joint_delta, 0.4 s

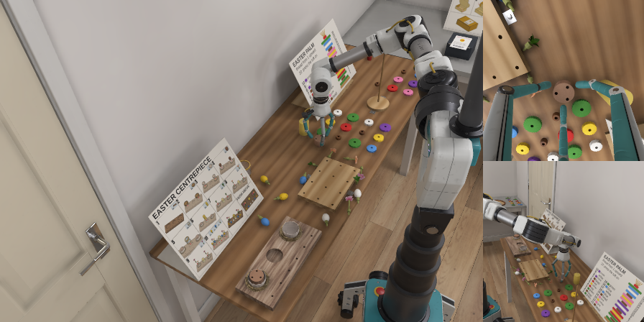R joints 71 84 -98 93 -94 63 -98, 396 -497 44, 0 0 -100, 32 -95 0, 59, tips 0 -36 199, 31 18 199, -31 18 199. Torso joints 402. Base. Camera 242 959 1388, 24 -67 -70, -97 -24 -10

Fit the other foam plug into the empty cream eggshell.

R500500500500500500500490t500505500i494497500m506497500
